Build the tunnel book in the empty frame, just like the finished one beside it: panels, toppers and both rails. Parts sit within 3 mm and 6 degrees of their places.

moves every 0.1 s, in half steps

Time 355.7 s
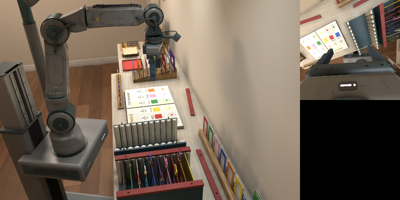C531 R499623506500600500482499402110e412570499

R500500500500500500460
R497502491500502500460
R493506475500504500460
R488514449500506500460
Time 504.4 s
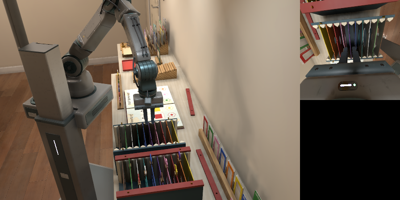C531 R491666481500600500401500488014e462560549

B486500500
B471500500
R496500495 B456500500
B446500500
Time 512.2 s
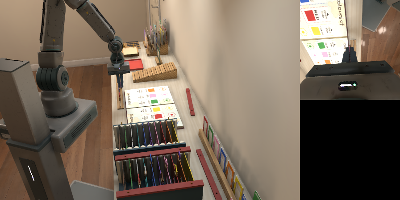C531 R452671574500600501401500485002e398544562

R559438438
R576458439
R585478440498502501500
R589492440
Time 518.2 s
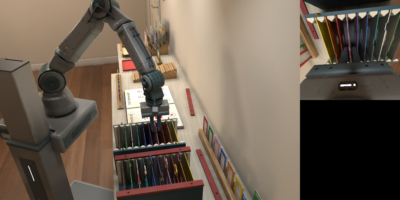C531 R496678486500600500401500488014e451562535

R498484501
R498464501
R499440503
R499424504
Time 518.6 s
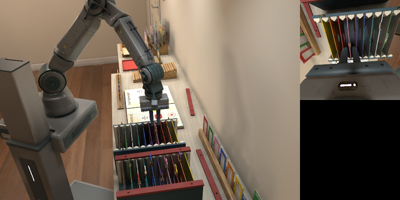C531 R496669487500600500401500488014e447559536

R494416524
R487422545498500501504
R489452574
R494482596501500502500
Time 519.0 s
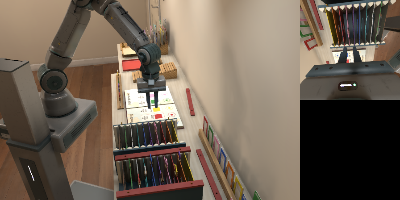C531 R494655498500600499401500488018e435551542

R498498607
R496500608
R494500608500498500500
R494500606
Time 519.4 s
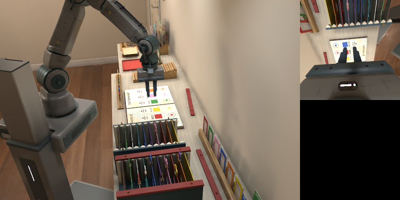C531 R493655522500600499401500487018e427549550

R485500605
R471500602
R456500597502498499500
R443500589
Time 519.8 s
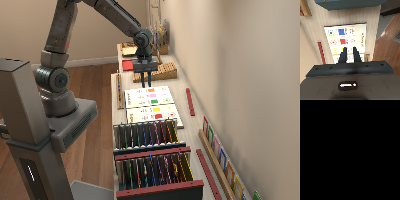C531 R485656543500600500401500486018e417546556

R430500578
R421500569
R414502563
R413506559
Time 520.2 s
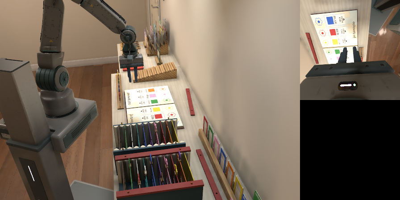C531 R470656556500600500401500486018e403541553

R417520560
R426538561
R441560560
R456576556
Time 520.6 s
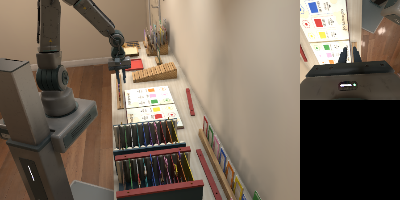C531 R453666570500600500401500486018e396540554

R468586552
R473590548
R477586542
R481578537
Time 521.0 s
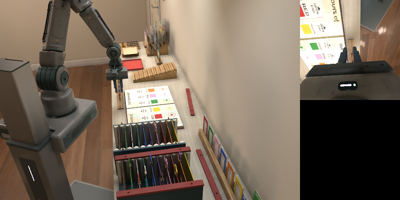C531 R447685580500600499401500486018e402549571

R490560520
R496540508
R500520500
hold
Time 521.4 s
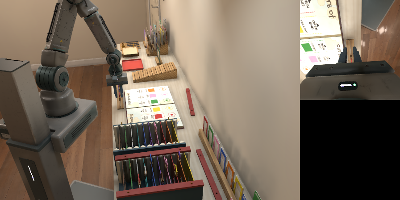C531 R446692582500600500401500486018e409554577

hold
hold
hold
R499502515
R495506534
